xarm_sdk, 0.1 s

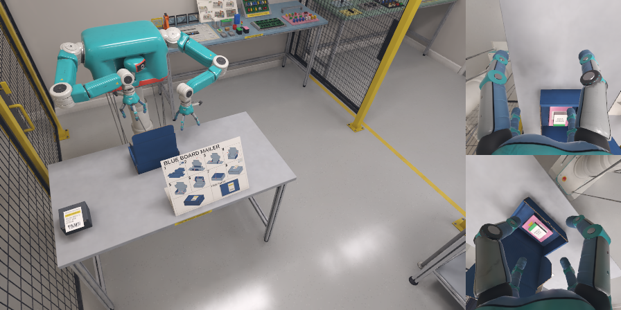R 347 -67 1113, 12 -1 -99, 0 100 -1, 91, tips 0 -53 123, 53 0 123, 0 52 123, -53 0 123. L 389 210 1002, -1 0 -100, 70 71 -1, 126, tips 0 73 123, 72 0 124, 0 -72 124, -73 0 123. Base. Camera 1692 -203 2185, -59 34 -74, 44 89 5
right.set_servo_cartesian([347.1, -67.2, 1113.4, -179.6, 6.8, -179.8])
right.set_gripper_position(616)
right.move_thumb(0.0, -52.5, 123.1)
right.move_index(52.8, 0.0, 123.1)
right.move_middle(0.0, 52.3, 123.2)
right.move_ring(-52.6, 0.0, 123.2)
left.set_servo_cartesian([389.5, 210.3, 1001.9, -179.6, -0.5, 135.6])
left.set_gripper_position(850)
left.move_thumb(0.0, 73.1, 123.2)
left.move_index(72.5, 0.0, 123.6)
left.move_middle(0.0, -71.9, 123.6)
left.move_ring(-72.7, 0.0, 123.2)
base.move(0.0, 0.0, 0.0)

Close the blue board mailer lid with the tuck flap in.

right.set_servo_cartesian([346.9, -66.9, 1113.1, -179.6, 6.7, -179.8])
right.set_gripper_position(639)
right.move_thumb(0.0, -55.6, 124.1)
right.move_index(58.8, 0.0, 123.1)
right.move_middle(0.0, 55.3, 124.2)
right.move_ring(-59.6, 0.0, 123.2)
left.set_servo_cartesian([389.3, 210.2, 1002.0, -179.6, -0.5, 135.6])
left.move_thumb(0.0, 73.0, 123.3)
left.move_index(72.8, 0.0, 123.4)
left.move_middle(0.0, -72.3, 123.5)
left.move_ring(-73.1, 0.0, 123.0)
base.move(0.1, 0.0, 0.0)
